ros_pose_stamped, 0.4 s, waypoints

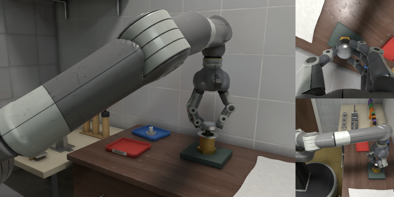R 676 -189 127, 0 0 -100, -51 86 0, 48, tips 0 -36 176, 30 21 177, 0 36 178, -30 20 177. Base. Camera -94 -497 369, 80 57 -20, 58 -81 1
pose: {position: {x: 0.6760, y: -0.1890, z: 0.1273}, orientation: {x: -0.266, y: 0.964, z: 0.001, w: 0.001}}
gripper: {position: 0.0484}
thumb: {thumb_x: 0.0000, thumb_y: -0.0356, thumb_z: 0.1758}
index: {index_x: 0.0303, index_y: 0.0208, index_z: 0.1772}
middle: {middle_x: 0.0000, middle_y: 0.0361, middle_z: 0.1781}
ring: {ring_x: -0.0303, ring_y: 0.0203, ring_z: 0.1768}
base: {forward: 0.0000, left: 0.0000, turn_left: 0.000}

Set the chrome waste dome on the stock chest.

pose: {position: {x: 0.6749, y: -0.1884, z: 0.1355}, orientation: {x: -0.413, y: 0.911, z: 0.001, w: 0.001}}
gripper: {position: 0.0338}
thumb: {thumb_x: 0.0000, thumb_y: -0.0259, thumb_z: 0.1737}
index: {index_x: 0.0303, index_y: 0.0196, index_z: 0.1770}
middle: {middle_x: 0.0000, middle_y: 0.0272, middle_z: 0.1762}
ring: {ring_x: -0.0303, ring_y: 0.0190, ring_z: 0.1763}
